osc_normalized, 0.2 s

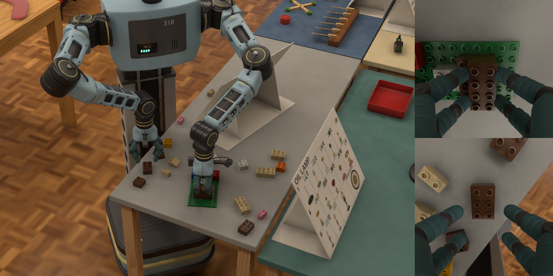R 282 -101 52, 1 0 -100, -22 -98 0, 44, tips 19 -30 131, 19 30 131, -19 30 131, -19 -29 131. L 492 38 47, -2 0 -100, 92 -40 -2, 25, tips 19 19 129, 19 -22 130, -19 -22 130, -19 19 130. Base. Camera 1936 -447 1429, -75 26 -61, 32 95 1

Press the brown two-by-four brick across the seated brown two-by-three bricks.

[-0.001, 0.006, -0.051, 0.000, 0.000, 0.000, 0.22, 0.000, 0.000, 0.000, 0.000, 0.000, 0.000, 0.000, 0.000, 0.000, 0.000, 0.000, 0.000, 0.001, 0.001, 0.010, 0.000, 0.000, 0.000, 0.83, 0.000, 0.036, 0.023, 0.000, -0.045, 0.044, 0.000, -0.045, 0.043, 0.000, 0.050, 0.041, 0.000, 0.000, 0.000]
